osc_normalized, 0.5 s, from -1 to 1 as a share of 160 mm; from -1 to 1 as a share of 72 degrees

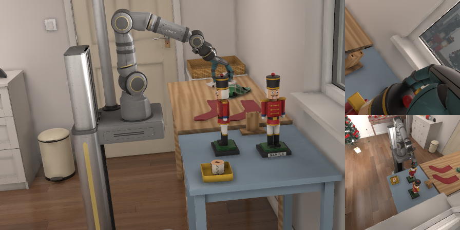R 445 5 337, 0 1 -100, 99 14 0, 49, tips 13 10 105, 18 71 105, 3 71 105. Base. Camera 138 -1853 822, 4 95 -32, 99 -7 -8

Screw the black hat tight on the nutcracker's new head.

[0.011, 0.002, 0.000, -0.003, -0.002, -0.665, 0.16, -0.003, 0.006, -0.005, 0.000, 0.000, 0.000, 0.000, 0.000, 0.000, 0.000, 0.000, 0.000]
